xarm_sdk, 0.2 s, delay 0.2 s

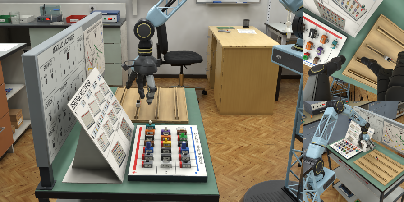R 801 -24 134, 0 1 -100, 20 -98 -1, 45, tips 0 -36 176, 30 123 158, 0 33 178, -30 115 165. Camera 1096 1321 630, -22 -91 -35, -97 23 -1
arm.set_servo_cartesian([800.6, -23.9, 133.6, -179.5, -0.1, 11.4])
arm.set_gripper_position(250)
arm.move_thumb(0.0, -35.6, 175.7)
arm.move_index(30.3, 123.5, 158.0)
arm.move_middle(0.0, 32.6, 177.6)
arm.move_ring(-30.3, 115.2, 165.0)

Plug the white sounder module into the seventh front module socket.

arm.set_servo_cartesian([800.4, -68.4, 133.3, -179.7, 0.0, 29.3])
arm.set_gripper_position(252)
arm.move_thumb(0.0, -35.9, 175.1)
arm.move_index(30.3, 123.9, 157.8)
arm.move_middle(0.0, 33.1, 177.6)
arm.move_ring(-30.3, 123.8, 158.3)
